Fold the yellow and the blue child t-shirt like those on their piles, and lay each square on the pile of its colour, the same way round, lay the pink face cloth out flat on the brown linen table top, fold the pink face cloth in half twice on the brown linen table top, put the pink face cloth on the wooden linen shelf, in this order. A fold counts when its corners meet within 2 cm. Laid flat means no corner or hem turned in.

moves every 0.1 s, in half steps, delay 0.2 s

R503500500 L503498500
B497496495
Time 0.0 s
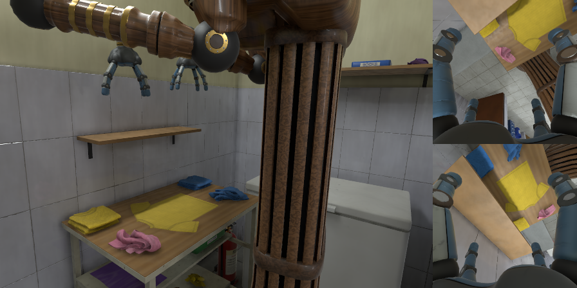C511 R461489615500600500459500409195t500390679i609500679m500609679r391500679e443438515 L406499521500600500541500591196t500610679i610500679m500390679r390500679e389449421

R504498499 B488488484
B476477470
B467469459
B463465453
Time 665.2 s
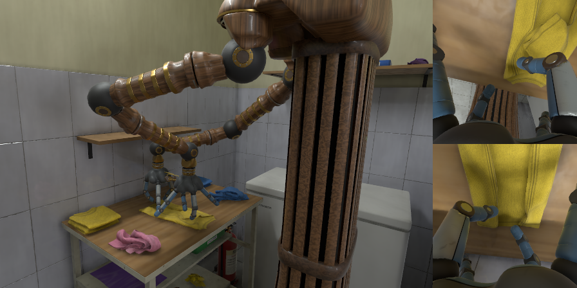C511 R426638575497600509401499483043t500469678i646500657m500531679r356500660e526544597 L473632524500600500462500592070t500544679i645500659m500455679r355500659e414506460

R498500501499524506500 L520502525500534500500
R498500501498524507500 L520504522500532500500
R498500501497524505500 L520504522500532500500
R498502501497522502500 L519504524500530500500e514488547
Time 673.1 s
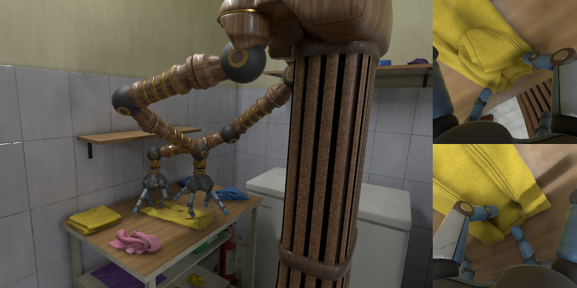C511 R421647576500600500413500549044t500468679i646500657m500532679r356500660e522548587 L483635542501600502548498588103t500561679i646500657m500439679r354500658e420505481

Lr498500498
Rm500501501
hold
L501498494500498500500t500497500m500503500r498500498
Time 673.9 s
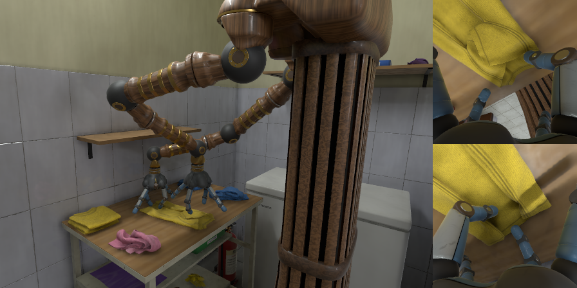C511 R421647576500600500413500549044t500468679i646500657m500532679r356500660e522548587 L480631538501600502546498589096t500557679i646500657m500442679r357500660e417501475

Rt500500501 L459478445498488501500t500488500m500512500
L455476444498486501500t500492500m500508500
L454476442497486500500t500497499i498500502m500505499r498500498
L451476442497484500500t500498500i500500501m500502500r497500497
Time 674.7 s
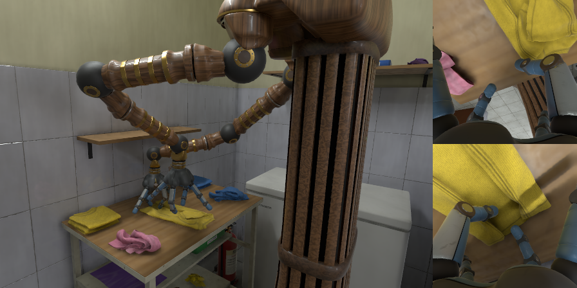C511 R421647576500600500413500549044t500469679i646500657m500532679r356500660e522548587 L459621514500600501526499596060t500539679i646500658m500460679r357500661e408489445

L458496457498476501500t500497499i499500500m500504499r498500498e498490443
L458498459500472500500t500501500i504500496m500499500r496500496e501494443
L457500462500470500500t500498499i504500496m500504499r496500497
L456500464500468500500t500501501i507500494m500499501r495500495
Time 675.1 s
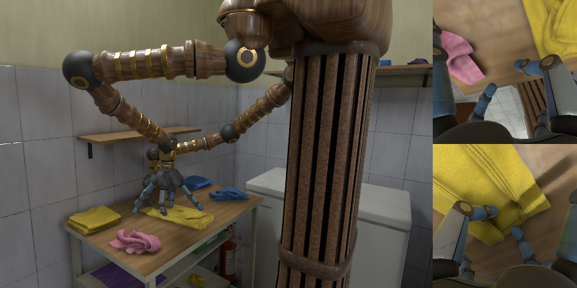C511 R421647576500600500413500549044t500468678i646500657m500532679r356500660e522548587 L449620503500600500509500600053t500536678i639500663m500464678r359500662e408485431

Rt500500501 L456498464498468501500t500499500i506500495m500502500r496500496
L454498465498470501500t500496499i502500498m500505498r501500501
L453498466501470502500t500500501i503500497m500499501r498500498
L454498468501468502500
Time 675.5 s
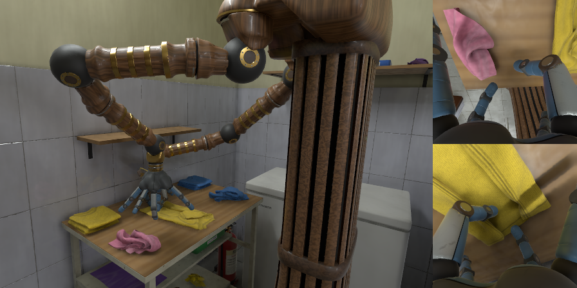C511 R421647576500600500413500549044t500468679i646500657m500532679r356500660e522548587 L439620495500600500485500599053t500537678i644500660m500464678r356500659e409484418

Rm501501500 L455498472500468500500t500503501i503500497r499500499
L456500476498470501500
L457500478498470501500r497500497
L459498481500470500500r496500496
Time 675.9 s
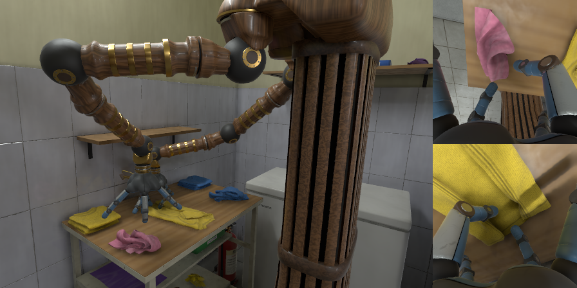C511 R421647576500600500413500549044t500468679i646500657m500532679r356500660e522548587 L428620488500600500462500592054t500537679i645500658m500463679r358500661e411484408

L460498485500472500500
L462498487500472500500
L463498491500472503500
L465498495500474503500
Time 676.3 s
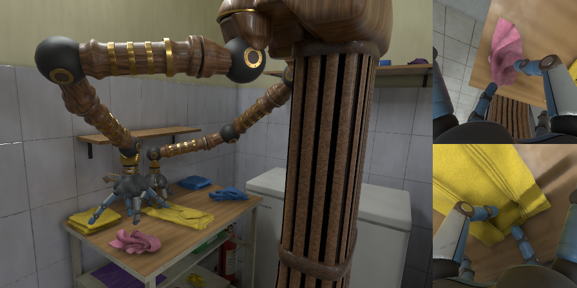C511 R421647576500600500413500549044t500468679i646500657m500532679r356500660e522548587 L418620484501600500442500581055t500537679i646500657m500463679r358500661e413485402

L469498499500476500500
L470498501500476500500
L474498503498478501500
Rt500499500 L477498503498480501500
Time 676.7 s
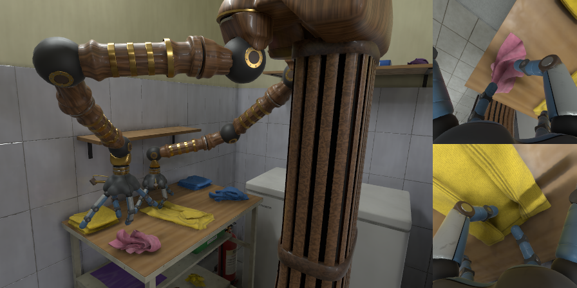C511 R421647576500600500413500549044t500468679i646500657m500532679r356500660e522548587 L410620483501600500427500568055t500537679i646500657m500463679r357500661e414486400

Rm500501501 L481498508501480502500
L482498509501480502500
L486498508500484500500
L488498507500486500500
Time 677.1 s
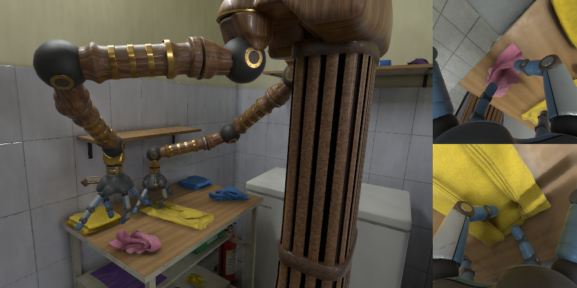C511 R421647576500600500413500549044t500468679i646500657m500532679r356500660e522548587 L405620484500600500416500555055t500537679i646500657m500463679r357500661e414488401

L494498505
hold
hold
hold
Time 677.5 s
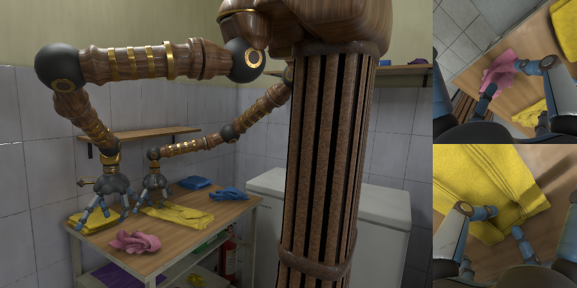C511 R421647576500600500413500549044t500468679i646500657m500532679r356500660e522548587 L402620485500600500412500548055t500537679i646500657m500463679r357500661e413488401

hold
R504500499t500503500m500498500r498500498
R509500498t500505500m500495500
R510500497t500505500
R510498497t500505500m500495500
R508498497t500505500m500495500
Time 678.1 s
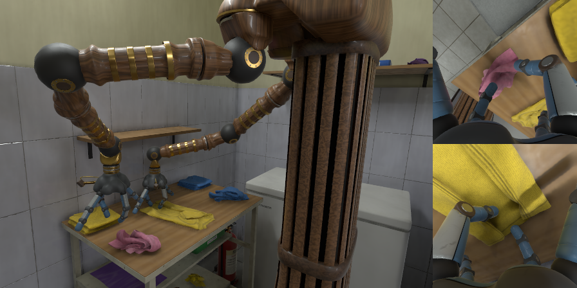C511 R422647576500600500413500549038t500472679i646500657m500529679r357500661e523549588 L402620485500600500412500548055t500537679i646500657m500463679r357500661e413488401

R508500497t500505500m500495500
R509500498t500505500m500495500
R510500497t500505500m500495500
R510498497t500505500m500495500
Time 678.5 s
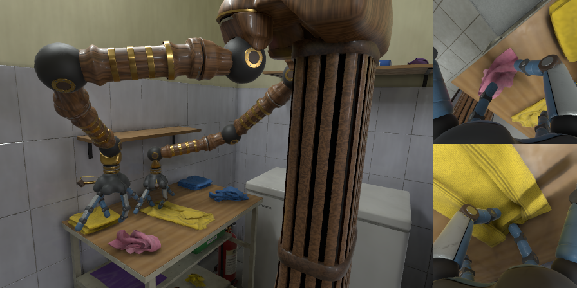C511 R423647575500600500413500549026t500478679i646500657m500523679r357500661e524550588 L402620485500600500412500548055t500537679i646500657m500463679r357500661e413488401

R509498498t500505500m500495500
R509500498t500505500m500495500
R508500497t500505500m500495500
R508500497t500505500m500495500
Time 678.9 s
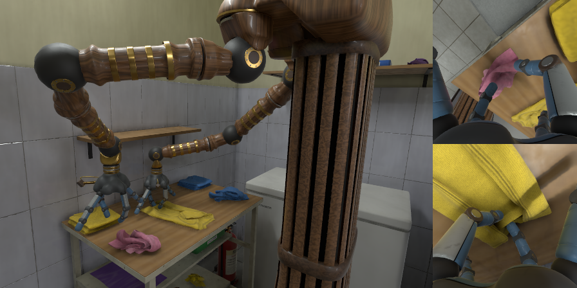C511 R424647575500600500413500549014t500484679i646500657m500518679r357500661e526551588 L402620485500600500412500548055t500537679i646500657m500463679r357500661e413488401

R509500498t500505500m500494500
R509500498t500505500m500494500
Rt500506499m500493499
Rt500506499m500497498
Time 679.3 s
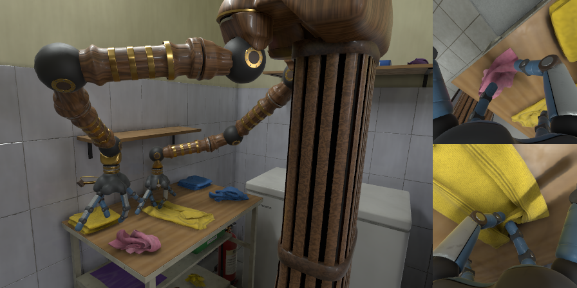C511 R425647574500600500413500549005t500489679i646500657m500513680r357500661e527551589 L402620485500600500412500548055t500537679i646500657m500463679r357500661e413488401

Rt500506500
R503502500t500505497i498500501m500492496
Rt500507495i495500504m500486493r501500500
Rt500508494i493500506m500483492r506500504
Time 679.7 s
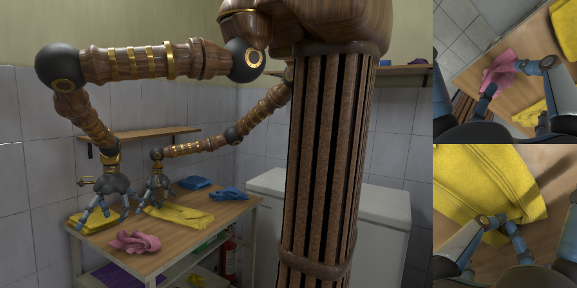C511 R426647574500600500413500548001t500493681i646500657m500513680r357500661e527551589 L402620485500600500412500548055t500537679i646500657m500463679r357500661e413488401

Ri492500506r508500506
Ri492500506r506500504
Ri492500506r503500502
Ri492500505
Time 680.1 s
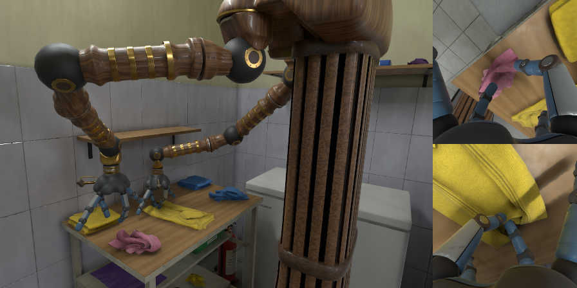C511 R425647574500600500413500549000t500491680i638500664m500511680r368500669e526551589 L402620485500600500412500548055t500537679i646500657m500463679r357500661e413488402

Ri492500505r498500499
Ri492500505
R504496499i492500505
R506492501i491500505
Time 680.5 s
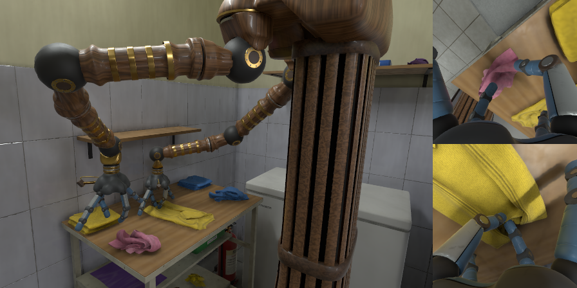C511 R425647574500600500413500549000t500491680i629500670m500511680r373500673e527551589 L402620485500600500412500548055t500537679i646500657m500463679r357500661e413488401

R504488502i492500504
R503484500i494500503
R502484499i495500502
R503488500i497500501
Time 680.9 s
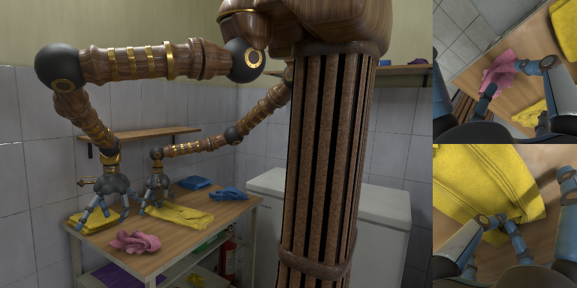C511 R426645574500600500413500549000t500491680i619500675m500511680r371500671e527551590 L402620485500600500412500548055t500537679i646500657m500463679r357500661e413488401

R503492500
hold
hold
hold
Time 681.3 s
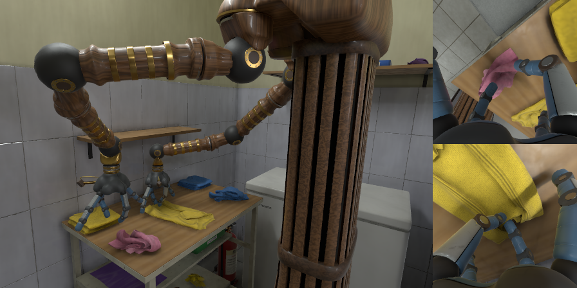C511 R426643574500600500413500549000t500491680i615500677m500511680r371500671e527551590 L402620485500600500412500548055t500537679i646500657m500463679r357500661e413488401

hold
hold
R504498502
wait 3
R508490497
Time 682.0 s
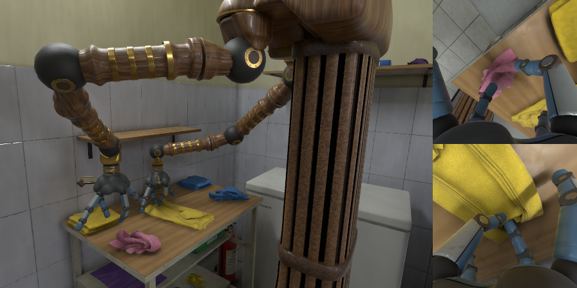C511 R426643574500600500413500549000t500491680i615500677m500511680r371500671e527551590 L402620485500600500412500548055t500537679i646500657m500463679r357500661e414488401

R515480493500498500500e503494510
R519474492
R519472492
R521472488499498498500
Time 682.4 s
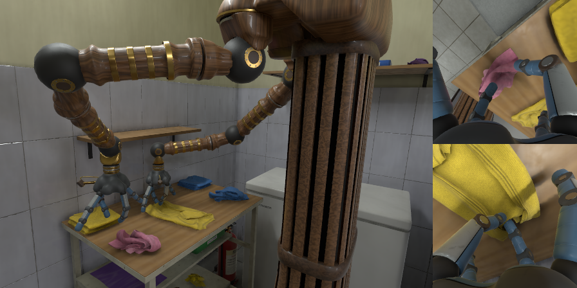C511 R428640573500600500412500548000t500491680i615500677m500511680r371500671e530551592 L402620485500600500412500548055t500537679i646500657m500463679r357500661e414488401

R523470487
R527470486
R530470484
R532470482
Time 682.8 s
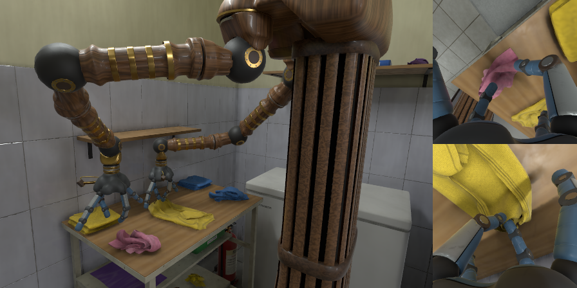C511 R433634570500600500412500547000t500491680i615500677m500511680r371500671e534553595 L402620485500600500412500548055t500537679i646500657m500463679r357500661e414488401

R535470483
R535472480e516504510
R537474479499498498500e516504510
R538478480e519506505
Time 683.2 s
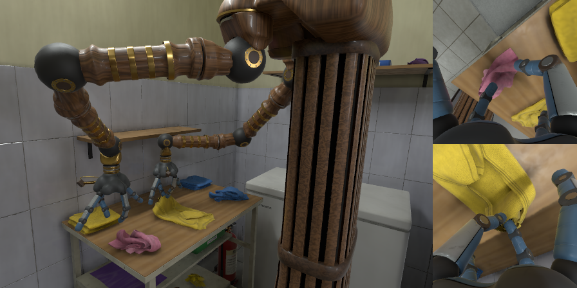C511 R440627566500600500412500547000t500491680i615500677m500511680r371500671e540555597 L402620485500600500412500548055t500537679i646500657m500463679r357500661e413489401

R538484477e520510499
R539488479e520510499
R539490479e520512499
R538492480e519512498
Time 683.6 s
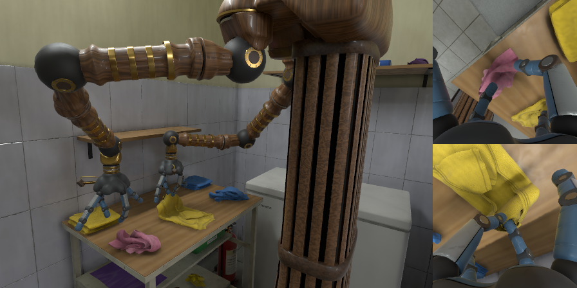C511 R447624561500600500411500546000t500491680i615500677m500511680r371500671e546558598 L402620485500600500412500548055t500537679i646500657m500463679r357500661e414488401

R535492483e517510499
R535494483e516510498
R533496484e516510498
R529498485e513508497
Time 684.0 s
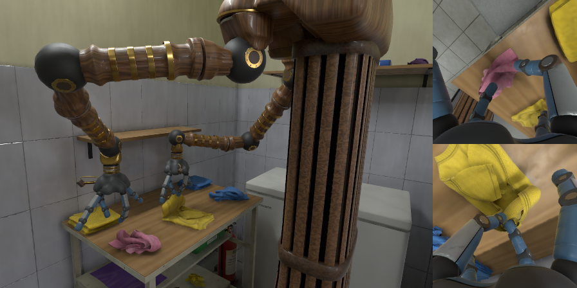C511 R455622557500600500411500546000t500491680i615500677m500511680r371500671e551561598 L402620485500600500412500548055t500537679i646500657m500463679r357500661e413489401

R524498489
R515498493
hold
hold
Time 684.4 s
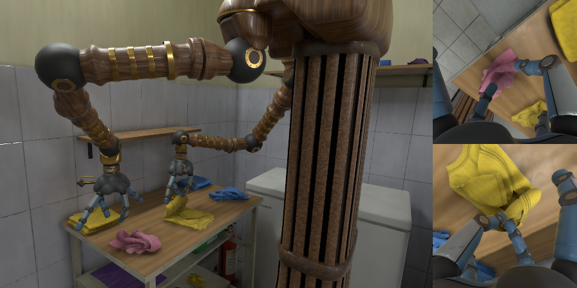C511 R460622554500600500411500546000t500491680i615500677m500511680r371500671e554563597 L402620485500600500412500548055t500537679i646500657m500463679r357500661e413489401

hold
hold
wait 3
R517502492
R532508485
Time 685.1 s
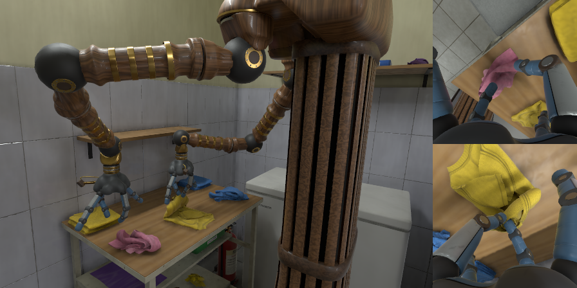C511 R460622554501600500411501546000t500491680i615500677m500511680r371500671e554563597 L402620485500600500412500548055t500537679i646500657m500463679r357500661e413489401

R542514479501498502500
R547516476
R549522474e534516491
R549530474e532514492
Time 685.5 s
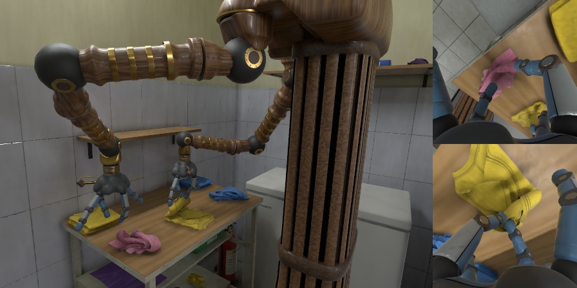C511 R466624551500600500411500545000t500491680i615500677m500511680r371500671e561567595 L402620485500600500412500548055t500537679i646500657m500463679r357500661e414489401

R546536474
R544540475
R538542480
R532542482
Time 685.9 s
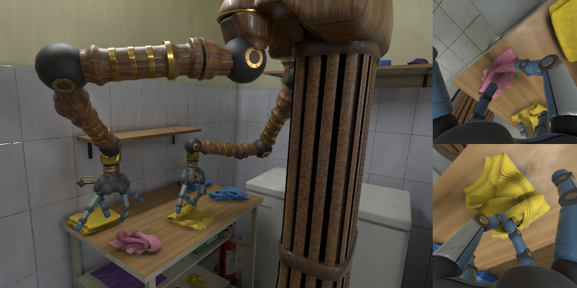C511 R476632545500600500411500546000t500491680i615500677m500511680r371500671e570570592 L402620485500600500412500548055t500537679i646500657m500463679r357500661e414489401

R528538488
R521532491
R512518496
R504504499
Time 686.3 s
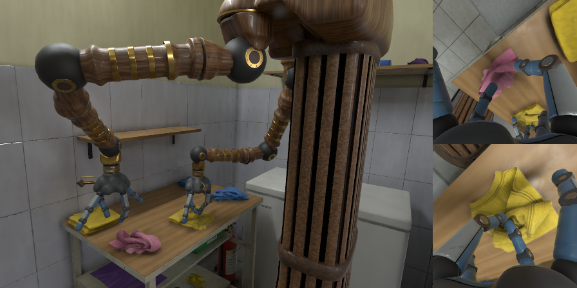C511 R482641541500600500411500545000t500491680i615500677m500511680r371500671e575572591 L402620485500600500412500548055t500537679i646500657m500463679r357500661e413489402

hold
hold
hold
R504498499t500507495i504500498m500489493r498500498
